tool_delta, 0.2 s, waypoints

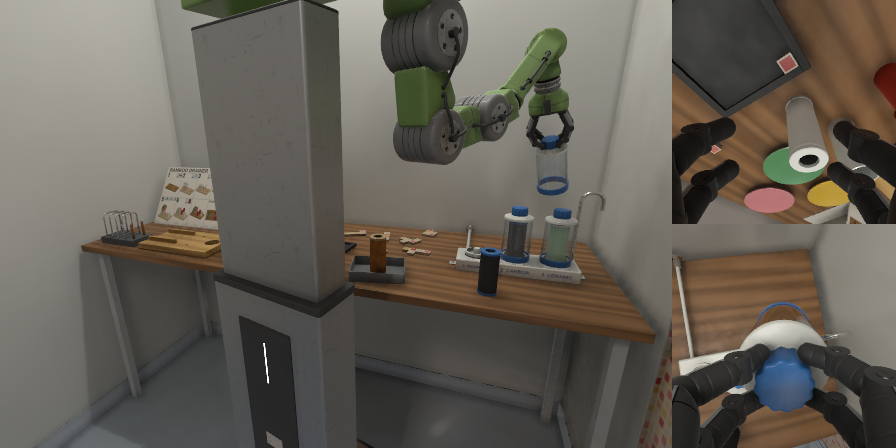R 604 84 1016, 33 91 25, 84 -16 -52, 19, tips 18 -17 145, 18 18 145, -18 20 146, -18 -19 145. L -141 302 1229, -17 94 28, -90 -4 -43, 72, tips 18 44 146, 18 -44 146, -18 -44 146, -18 43 146. Base. Camera 482, -1 29 96, 100 3 0

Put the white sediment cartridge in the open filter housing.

R500500500500500500485t498524488i505464479m505460476r504539476 L472515510496495482501t500501500i500500500m500499500r500500500
